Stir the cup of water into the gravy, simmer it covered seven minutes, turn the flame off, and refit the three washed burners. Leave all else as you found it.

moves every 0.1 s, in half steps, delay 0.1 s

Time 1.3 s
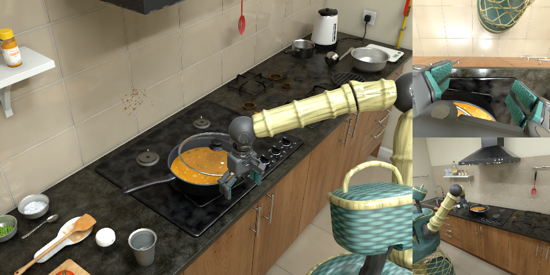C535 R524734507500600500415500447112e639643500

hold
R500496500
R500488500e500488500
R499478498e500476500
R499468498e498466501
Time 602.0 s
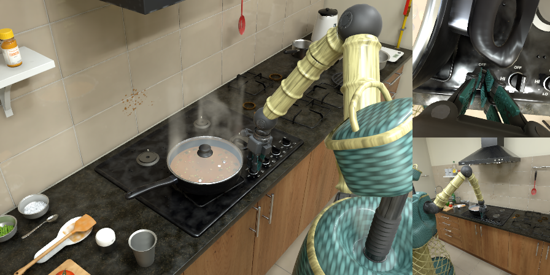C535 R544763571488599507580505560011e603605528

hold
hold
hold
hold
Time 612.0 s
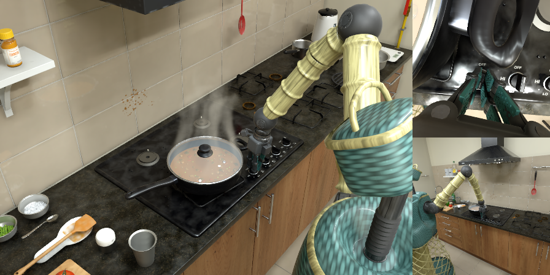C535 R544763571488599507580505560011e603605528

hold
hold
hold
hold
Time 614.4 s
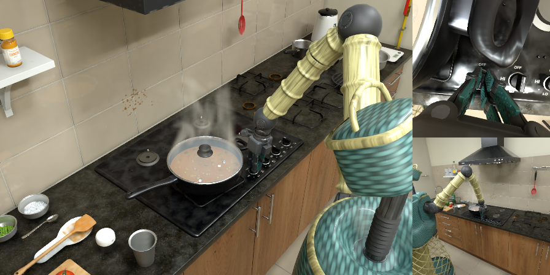C535 R544763571488599507580505560011e603605528

hold
hold
hold
hold
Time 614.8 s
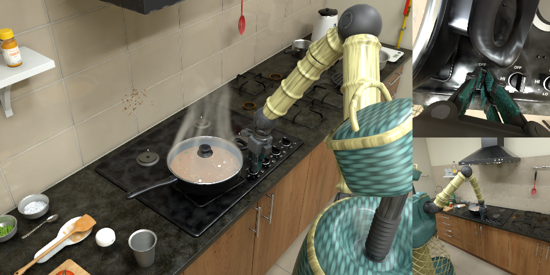C535 R544763571488599507580505560011e603605528

hold
hold
hold
hold
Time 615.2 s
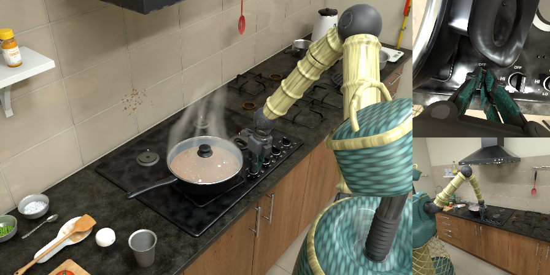C535 R544763571488599507580505560011e603605528

hold
hold
hold
hold
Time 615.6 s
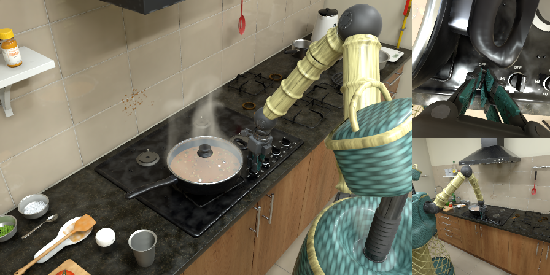C535 R544763571488599507580505560011e603605528

hold
hold
hold
hold
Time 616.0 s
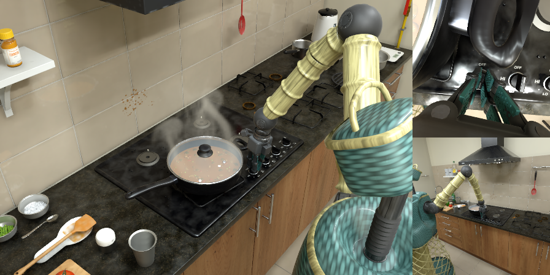C535 R544763571488599507580505560011e603605528

hold
hold
hold
hold
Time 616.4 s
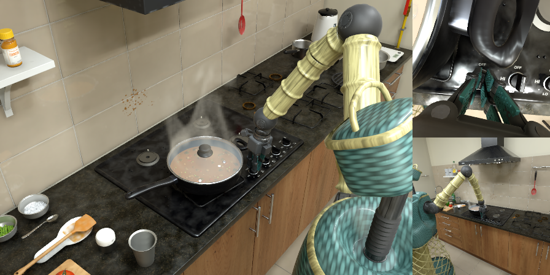C535 R544763571488599507580505560011e603605528

hold
hold
hold
hold
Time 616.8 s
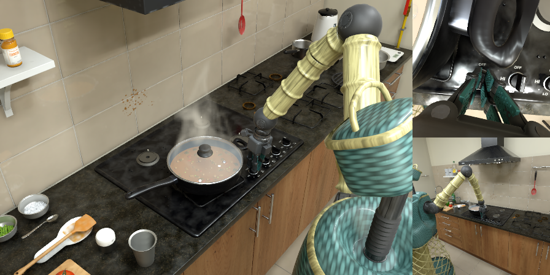C535 R544763571488599507580505560011e603605528

hold
hold
hold
hold
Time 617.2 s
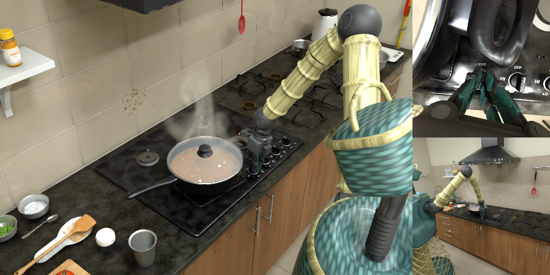C535 R544763571488599507580505560011e603605528

hold
hold
hold
hold
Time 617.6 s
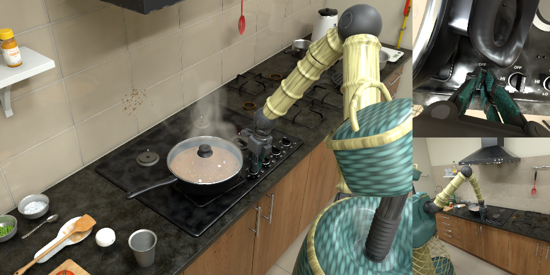C535 R544763571488599507580505560011e603605528

hold
hold
hold
hold
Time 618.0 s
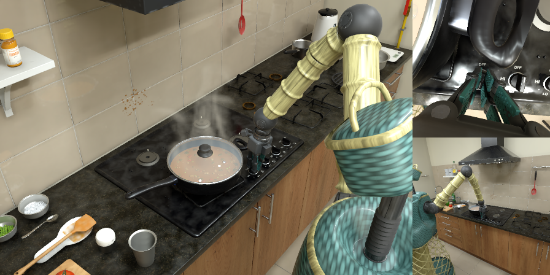C535 R544763571488599507580505560011e603605528

hold
hold
hold
hold
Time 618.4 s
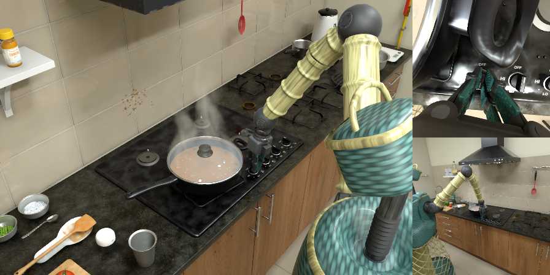C535 R544763571488599507580505560011e603605528

hold
hold
hold
hold
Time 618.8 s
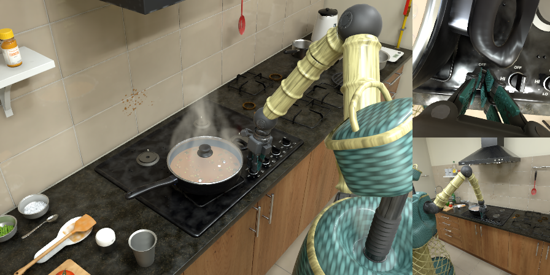C535 R544763571488599507580505560011e603605528

hold
hold
hold
hold
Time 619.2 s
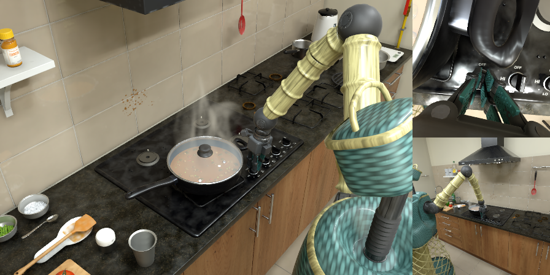C535 R544763571488599507580505560011e603605528

hold
hold
hold
hold
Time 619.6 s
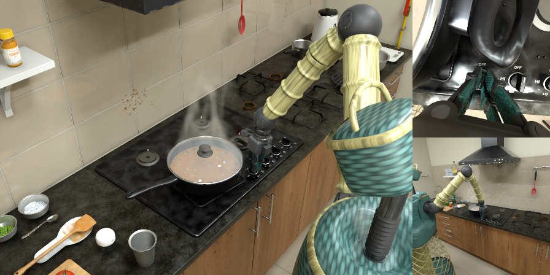C535 R544763571488599507580505560011e603605528

hold
hold
hold
hold
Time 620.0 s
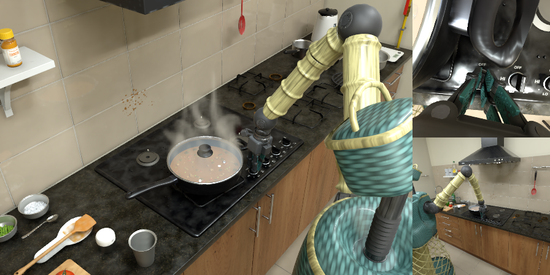C535 R544763571488599507580505560011e603605528

hold
hold
hold
hold
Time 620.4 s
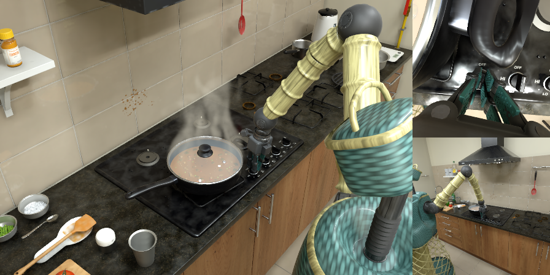C535 R544763571488599507580505560011e603605528

hold
hold
hold
hold
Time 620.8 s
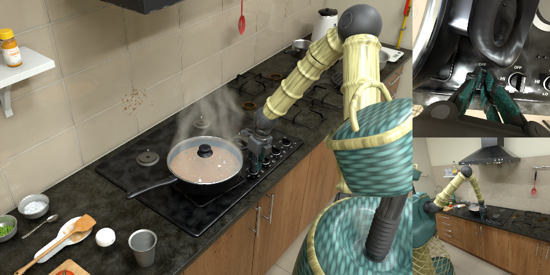C535 R544763571488599507580505560011e603605528

hold
hold
hold
hold
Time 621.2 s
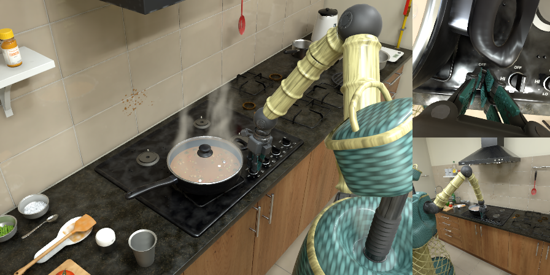C535 R544763571488599507580505560011e603605528

hold
hold
hold
hold
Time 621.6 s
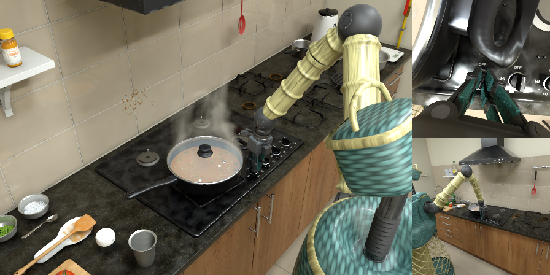C535 R544763571488599507580505560011e603605528

hold
hold
hold
hold
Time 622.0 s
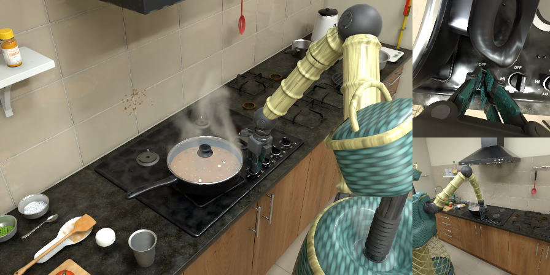C535 R544763571488599507580505560011e603605528

hold
hold
hold
hold
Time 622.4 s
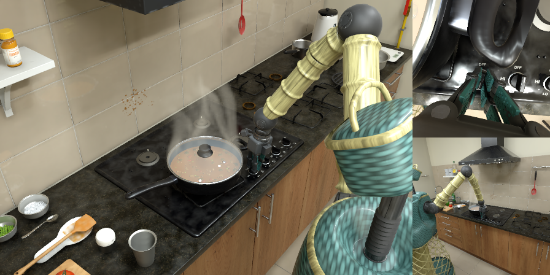C535 R544763571488599507580505560011e603605528

hold
hold
hold
hold
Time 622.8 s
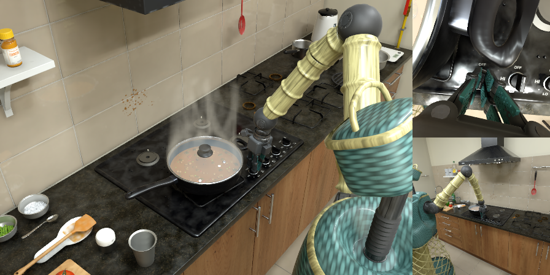C535 R544763571488599507580505560011e603605528

hold
hold
hold
hold
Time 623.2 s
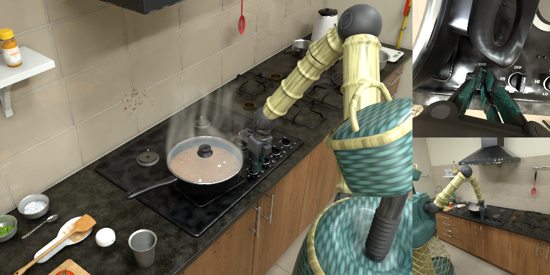C535 R544763571488599507580505560011e603605528

hold
hold
hold
hold
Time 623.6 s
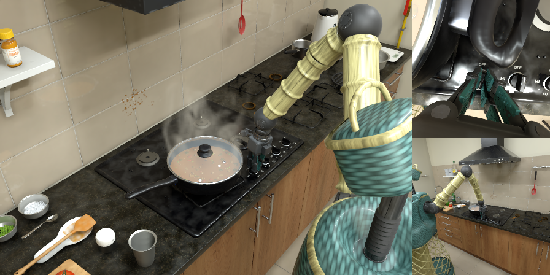C535 R544763571488599507580505560011e603605528

hold
hold
hold
hold
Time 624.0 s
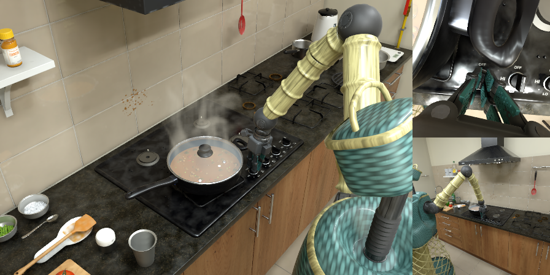C535 R544763571488599507580505560011e603605528

hold
hold
hold
hold
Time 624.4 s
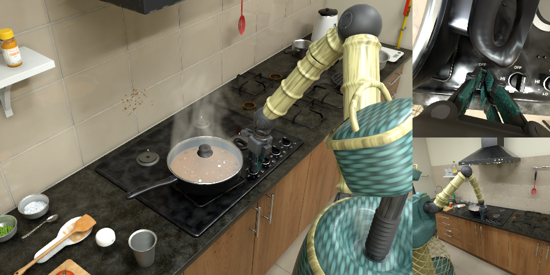C535 R544763571488599507580505560011e603605528

hold
hold
hold
hold
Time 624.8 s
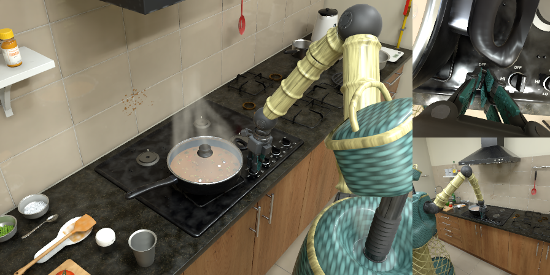C535 R544763571488599507580505560011e603605528

hold
hold
hold
hold
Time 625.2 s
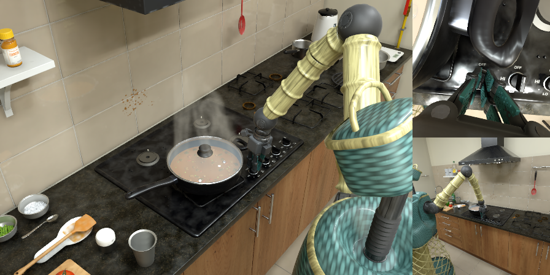C535 R544763571488599507580505560011e603605528

hold
hold
hold
hold
